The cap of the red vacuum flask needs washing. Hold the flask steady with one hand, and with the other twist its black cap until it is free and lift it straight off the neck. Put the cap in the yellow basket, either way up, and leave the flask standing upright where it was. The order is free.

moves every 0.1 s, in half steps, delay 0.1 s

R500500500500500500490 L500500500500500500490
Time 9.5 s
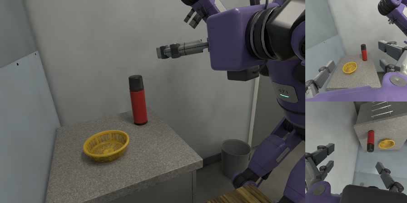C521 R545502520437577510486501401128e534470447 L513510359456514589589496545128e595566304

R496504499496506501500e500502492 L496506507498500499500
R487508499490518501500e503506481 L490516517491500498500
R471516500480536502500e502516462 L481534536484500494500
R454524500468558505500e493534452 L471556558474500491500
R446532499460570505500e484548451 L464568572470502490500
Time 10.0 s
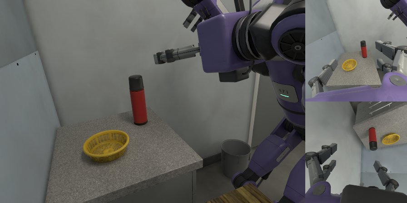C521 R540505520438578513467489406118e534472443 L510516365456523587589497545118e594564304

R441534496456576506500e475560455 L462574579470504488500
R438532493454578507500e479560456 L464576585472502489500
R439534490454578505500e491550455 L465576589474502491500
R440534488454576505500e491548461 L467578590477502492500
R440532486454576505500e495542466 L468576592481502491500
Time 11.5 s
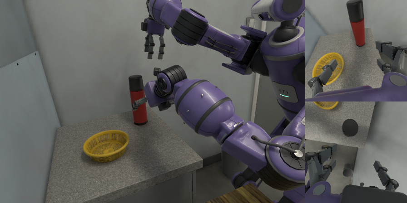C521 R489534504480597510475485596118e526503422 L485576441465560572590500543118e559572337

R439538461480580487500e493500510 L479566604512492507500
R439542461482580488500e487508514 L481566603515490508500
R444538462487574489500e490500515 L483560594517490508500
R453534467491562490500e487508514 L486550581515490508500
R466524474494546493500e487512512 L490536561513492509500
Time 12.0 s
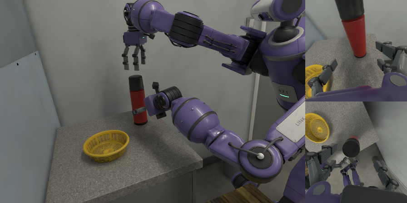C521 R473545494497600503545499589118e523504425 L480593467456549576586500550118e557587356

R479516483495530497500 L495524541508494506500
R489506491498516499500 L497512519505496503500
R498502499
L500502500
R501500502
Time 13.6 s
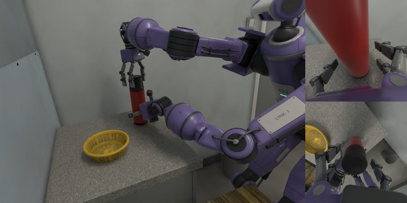C521 R470563491500600499562500579101e520515425 L470606491452543577585500553109e555591381

L499500502500498500466
L500500500500500500500
R500500500500500500460
R500500500500500500460
R500500500500500500460
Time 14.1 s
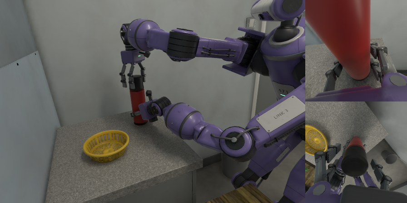C521 R470564491500600499562500579101e520516425 L470606492452543577585500553073e555591382

hold
R500500500500500500463
hold
R500500500
hold
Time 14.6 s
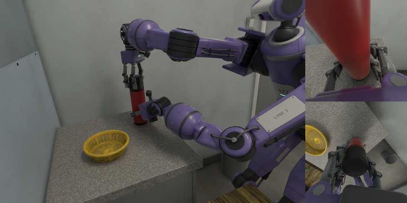C521 R470564491500600499562500579067e520516425 L470606492452543577585500553072e555591382

hold
hold
R500504500500498500500
R500508500500492500500 L500502500
R500508500500480500500
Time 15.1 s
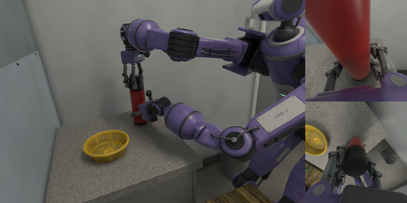C521 R470564491500600499561500579067e520516425 L470606492452543576584500554072e555591382

R498508501500466500500e503496497
R498508501500444500500e504488499
R498508501500424500500e504488499
R497508503500406500500e506484498
R496508501500392500500
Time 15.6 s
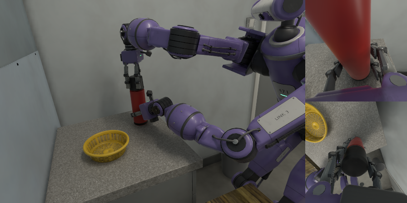C521 R470564491500600500523500597067e520514425 L470606491450542575583499556072e556592382

R498506501500386500500
R498504501500388500500
R498504501498388501500e507476502 L500502500
R498502499498386501500
R499502498500386500500
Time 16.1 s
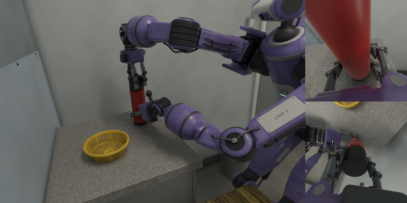C521 R469564491500600500435500576067e521508425 L470606492452542577584499554072e555591382

R499500498500388500500e509470504
R499500498498388501500
R500500500498388501500
R499500498499388498500
R499500498499388498500e509468510
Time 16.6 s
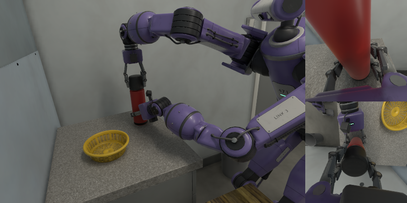C521 R469564491500600500405500470067e524501426 L470606492452542577584499554072e555591382

R502500499499388498500
R502500499499390498500
R502500499499390498500e511464516
R502500499499388498500
R502500501499388498500e504486507
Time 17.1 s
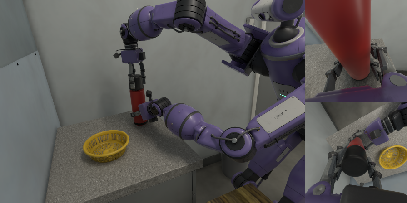C521 R470564490499600500479500402067e527492429 L470606492452542577584499554072e555591382

R501498502499388498500e498502501
R501498502501388498500e498504499
R501500502502388499500e501496502
R501500502500388500500e501498502
R501498502502388499500e499506496
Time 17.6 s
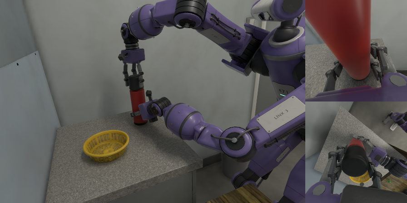C521 R470564490499600500575500434067e528489430 L470606492452542577584499554072e555591382

R499498502502388499500e500500500
R499498502502390499500
R499498502502404499500
R499498502502424499518
R499500502502458499500
